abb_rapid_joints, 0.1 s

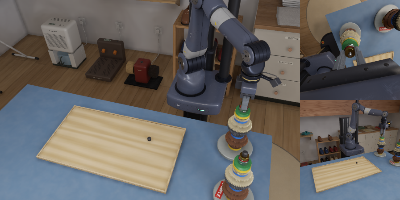R joints -42 18 79 0 83 130, 367 277 270, 0 1 -100, 100 3 0, 28. Torso joints 468. Base. Camera 1192 248 1017, -67 -29 -68, -34 94 -6
MoveAbsJ [-41.8,17.6,79.5,0.4,82.7,129.9], vmax, fine, tool0;
g_MoveTo 28.4;
Set_torso [467.6];
Set_base [0.0,0.0,0.0];

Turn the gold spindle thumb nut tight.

MoveAbsJ [-41.8,17.7,79.4,0.2,82.8,130.5], vmax, fine, tool0;
g_MoveTo 21.7;
Set_base [0.1,0.0,0.0];
